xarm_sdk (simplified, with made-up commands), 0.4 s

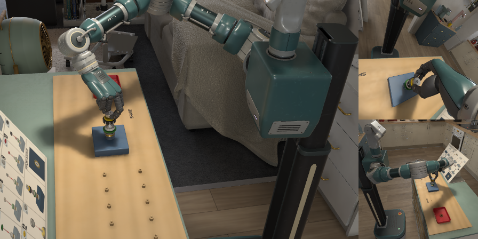R 512 -56 126, 0 -2 -100, -79 62 -1, 17, tips 16 32 124, 23 63 125, 6 64 125, -10 43 56, -22 42 51. Base. Camera 504 1054 894, -14 -80 -58, -99 13 7
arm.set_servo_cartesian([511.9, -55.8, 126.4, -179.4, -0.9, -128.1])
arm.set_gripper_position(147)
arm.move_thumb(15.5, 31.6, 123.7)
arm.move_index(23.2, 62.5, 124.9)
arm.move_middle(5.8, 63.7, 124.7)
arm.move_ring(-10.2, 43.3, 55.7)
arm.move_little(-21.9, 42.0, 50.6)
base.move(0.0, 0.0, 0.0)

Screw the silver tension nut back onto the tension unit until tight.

arm.set_servo_cartesian([511.5, -54.8, 126.1, -180.1, -0.3, -142.6])
arm.set_gripper_position(176)
arm.move_thumb(15.3, 29.0, 123.9)
arm.move_index(23.6, 64.4, 125.2)
arm.move_middle(5.8, 65.1, 124.8)
arm.move_ring(-10.3, 43.6, 55.5)
arm.move_little(-21.5, 41.9, 50.5)
base.move(0.0, -0.1, 0.0)
